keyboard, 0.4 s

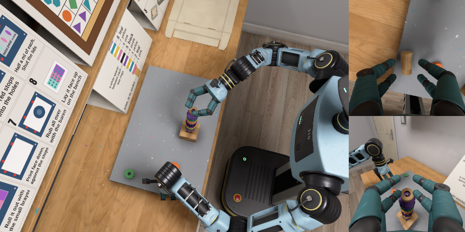R 80 975 423, -76 38 -53, -57 -1 82, 23, tips 19 -19 131, 19 19 131, -19 21 131, -19 -19 131. L -8 1186 185, 0 100 0, -1 0 100, 45, tips 19 30 131, 19 -31 131, -19 -31 131, -19 31 131. Base. Camera 1264, 1 93 38, 100 -1 0

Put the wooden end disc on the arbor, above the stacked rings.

R> f13 L> f12 x5 thumb 0 2 0 index 0 -3 0 middle 0 -3 0 ring 0 3 0
